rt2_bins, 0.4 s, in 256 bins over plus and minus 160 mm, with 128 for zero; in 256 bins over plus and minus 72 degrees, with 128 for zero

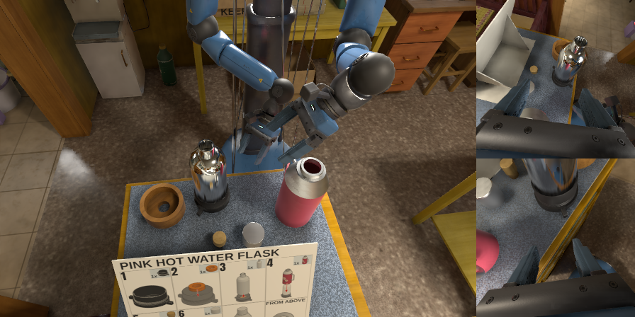R 361 -128 78, 42 -42 -80, -72 -70 0, 59. L 501 -95 318, 6 -68 -73, -100 -9 0, 85. Base. Camera 873 -241 797, -57 8 -82, 11 99 2

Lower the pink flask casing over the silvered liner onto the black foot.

0 128 128 128 128 128 128 96 150 193 128 130 128 114 23 128 128 128
